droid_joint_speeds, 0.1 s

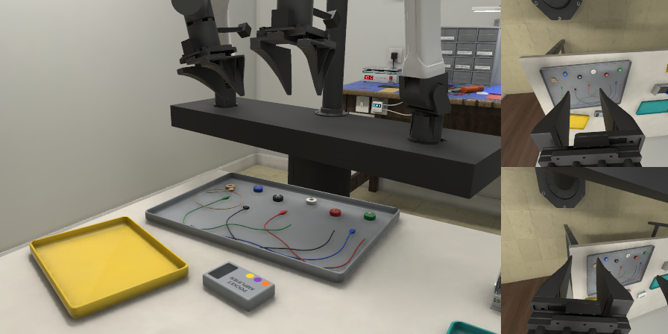R joints 40 26 78 66 77 38, 319 0 156, -3 27 -96, -4 96 27, 44. L joints 19 10 91 73 98 30, 348 202 187, 15 10 -98, -20 98 7, 53. Camera 959 662 294, -69 -66 -31, -69 72 -1

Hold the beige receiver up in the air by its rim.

[-0.41, 0.18, 0.00, -0.42, -0.67, -0.25, 0.52, 0.30, 0.32, -0.06, -0.33, 0.32, 0.88, 0.37]
